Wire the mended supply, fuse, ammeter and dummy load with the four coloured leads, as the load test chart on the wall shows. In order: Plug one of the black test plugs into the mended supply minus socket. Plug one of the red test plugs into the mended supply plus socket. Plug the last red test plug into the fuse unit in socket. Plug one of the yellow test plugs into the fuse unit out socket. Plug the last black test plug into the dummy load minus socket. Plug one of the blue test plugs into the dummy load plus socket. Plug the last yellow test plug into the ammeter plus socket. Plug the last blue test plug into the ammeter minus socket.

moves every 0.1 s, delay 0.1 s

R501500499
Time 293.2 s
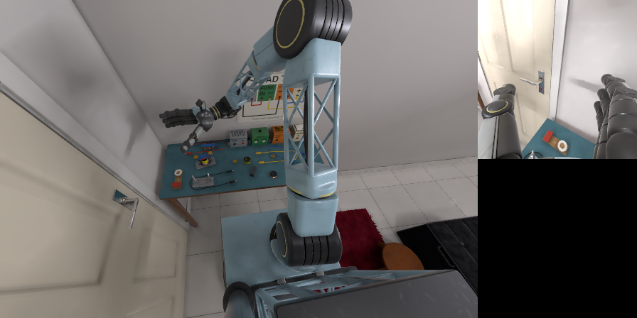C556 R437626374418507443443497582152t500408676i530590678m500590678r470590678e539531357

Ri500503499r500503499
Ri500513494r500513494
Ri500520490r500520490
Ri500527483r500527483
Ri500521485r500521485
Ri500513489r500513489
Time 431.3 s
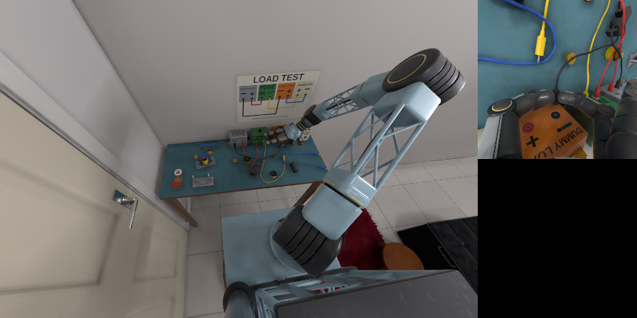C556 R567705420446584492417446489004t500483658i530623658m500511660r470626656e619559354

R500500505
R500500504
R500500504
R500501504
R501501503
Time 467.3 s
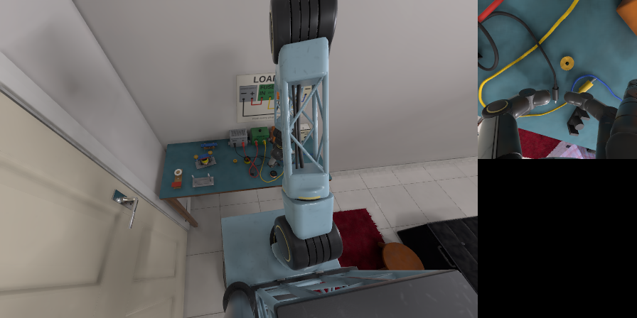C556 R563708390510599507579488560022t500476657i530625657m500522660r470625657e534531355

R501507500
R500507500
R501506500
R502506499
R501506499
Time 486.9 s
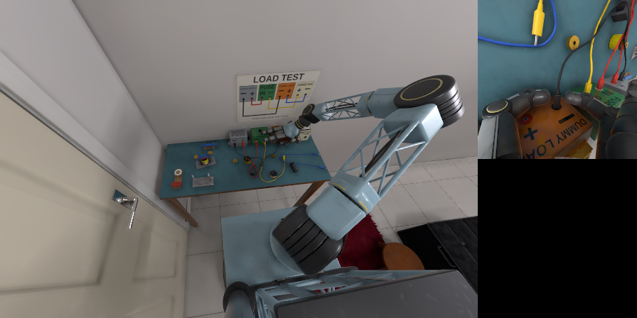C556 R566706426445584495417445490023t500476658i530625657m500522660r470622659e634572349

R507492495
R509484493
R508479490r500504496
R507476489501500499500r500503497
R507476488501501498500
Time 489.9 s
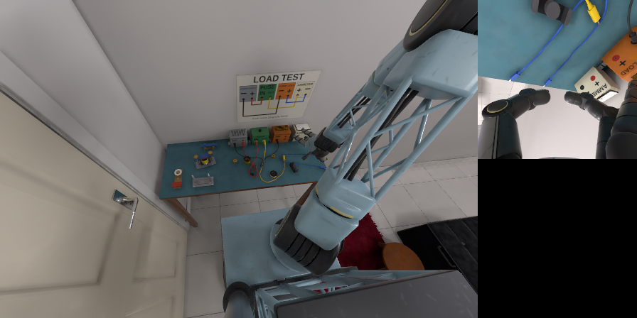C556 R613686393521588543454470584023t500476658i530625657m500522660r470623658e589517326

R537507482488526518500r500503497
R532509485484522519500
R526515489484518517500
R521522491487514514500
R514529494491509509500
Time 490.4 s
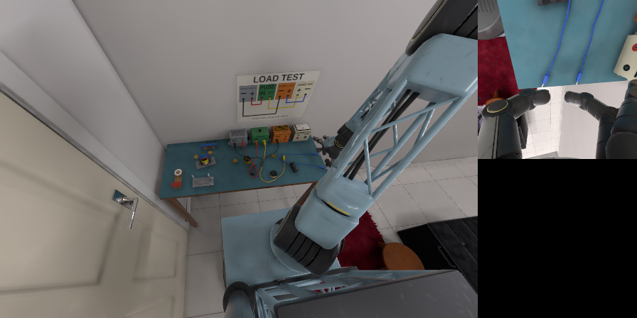C556 R628692385505598517495484599023t500476658i530625657m500522660r470623659e592522332

R509532496495505505500
R504528498498502502500
R502521499
R501512499
R500506499
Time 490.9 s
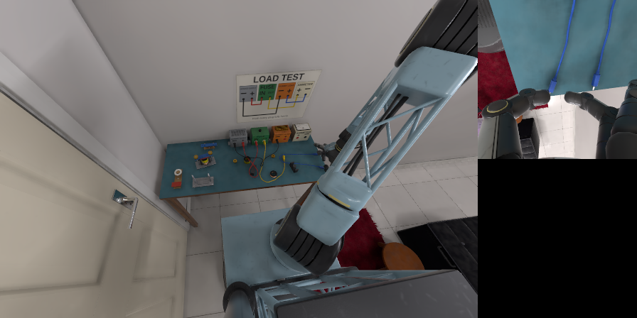C556 R630704384501599512501488599023t500476658i530625657m500522660r470623659e599530340

hold
R501501499
hold
hold
hold
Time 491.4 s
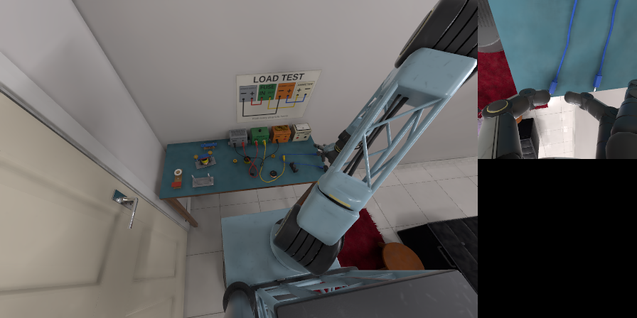C556 R630704384501599512501488599023t500476658i530625657m500522660r470623659e599531340

R500503499
R500505499
R499507499500501501500
R499506499
R499506498
R500507498
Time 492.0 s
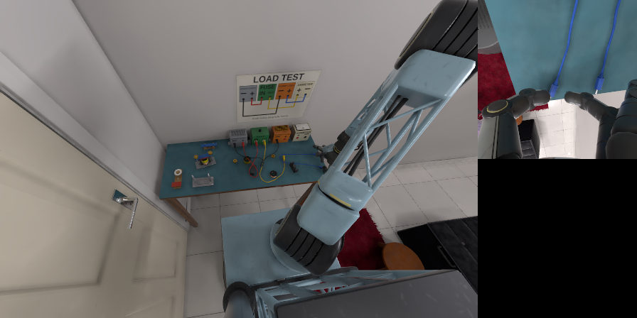C556 R629706384501599512502488599023t500476658i530625657m500522660r470623659e600532341

R500507498500501500500
R500507499
R499507499500501501500
R500507499
R501507499
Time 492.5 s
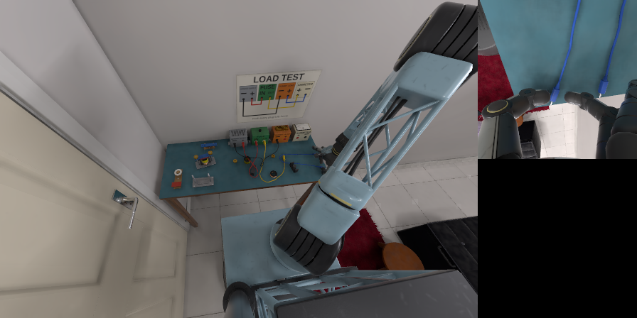C556 R629709383500599512503488599023t500476658i530625657m500522660r470623659e603534342

R500507499
R500507499
R501506500
R501505500
R500505500
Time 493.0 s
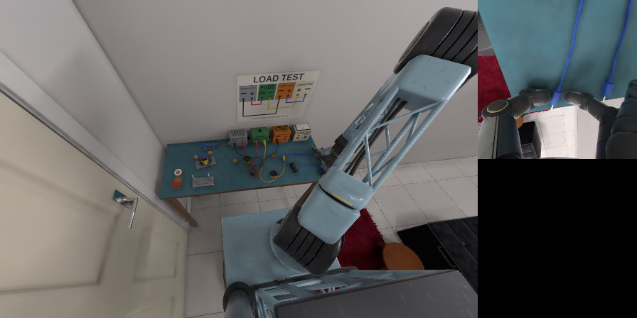C556 R629712383500599512503488599023t500476658i530625657m500522660r470623659e604536343

R500505499
R501501500
R501500500
Rt500499502
Rt500500501
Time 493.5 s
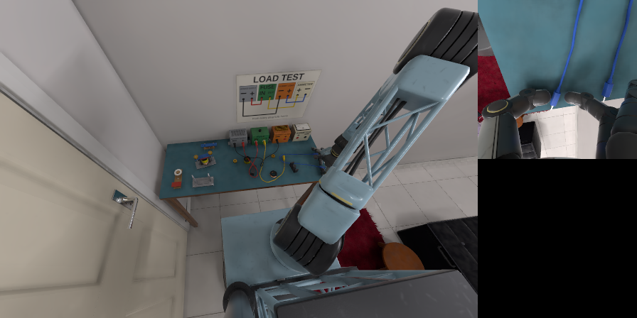C556 R629712383500599512503488599023t500476658i530625657m500522660r470623659e604536343

hold
Rt500499500
Rt500503500m500497500r500502498
Rt500505500m500495500
Rm500495500r500502498
Rt500504500m500495500
Rt500503500m500495500
Rt500503500m500495500
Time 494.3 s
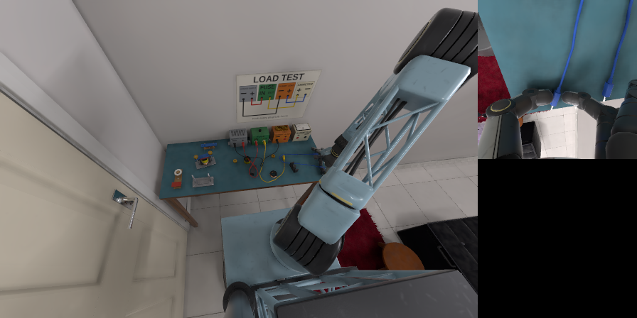C556 R629712383500599512503488599012t500481658i530625657m500516660r470622659e604536343

Rt500503500m500495500
Rt500501498m500497498
Rt500506495i500496503m500488492r500499500
Rt500512492i500493506m500480487r500496503
R501502499t500513492i500493506m500479487r500493505
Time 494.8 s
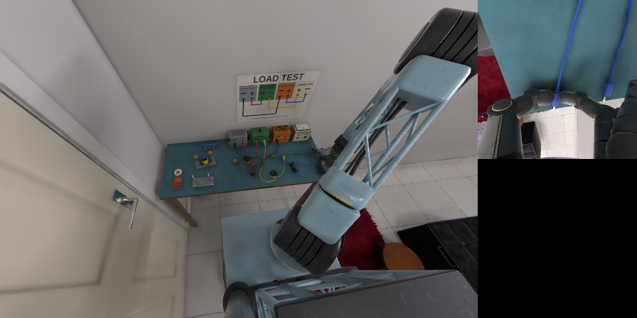C556 R629712383500599512503488599005t500483657i530622659m500512659r470619662e604536343

R501503499t500515492i500492506m500478487r500494504
R501504499i500492506m500478486r500497502
Ri500492506r500499500
Ri500492505m500477486
Ri500492505
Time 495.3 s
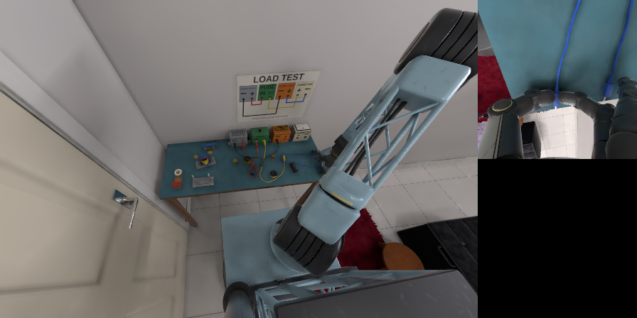C556 R629712383500599512503488599004t500484657i530611668m500512659r470605672e605536343

Ri500493504r500504497
Ri500493504
hold
hold
Ri500496502
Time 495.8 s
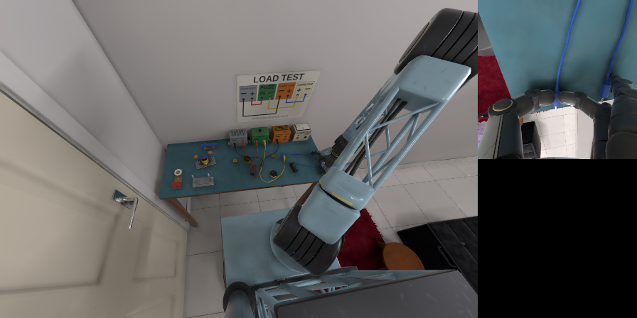C556 R629712383500599512503488599004t500484657i530601674m500511659r470602674e605536343

hold
hold
Ri500509495
Ri500515491
Ri500514491
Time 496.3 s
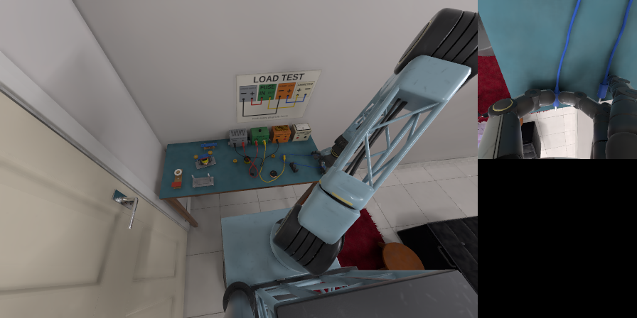C556 R629712383500599512503488599004t500484657i530603672m500511659r470602674e605536343

Ri500514490
Ri500513490
Ri500510492
hold
Ri500502498
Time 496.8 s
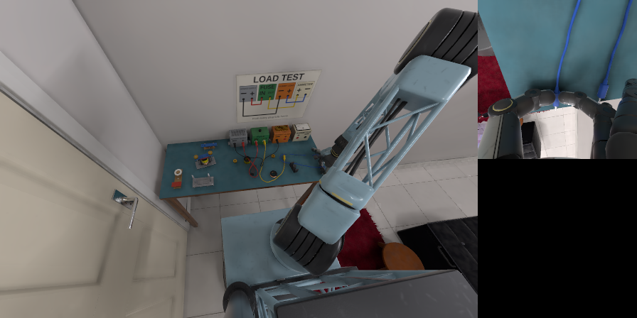C556 R629712383500599512503488599004t500484657i530624658m500512659r470602674e604536343

hold
hold
R501496500500497500500
R500486500500494500500
R500473500501491500500
